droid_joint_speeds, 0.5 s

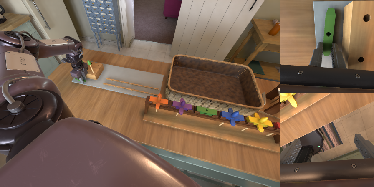R joints 140 50 -140 93 -80 29 122, 495 -363 1176, 0 0 -100, 0 -100 0, 110. L joints 84 79 -122 56 -57 10 -1, 342 705 904, -5 15 -99, 96 27 0, 17. Torso joints 838. Base. Head 36 54. Camera 114 45 1542, 47 35 -81, 59 -80 0

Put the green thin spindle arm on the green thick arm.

[0.00, 0.00, 0.00, 0.00, 0.00, 0.00, 0.00, 0.00, 0.22, 0.32, 0.11, 0.33, -0.23, -0.26, -0.11, 1.00, 0.000, 0.000, 0.000, 0.000, 0.00, 0.00]
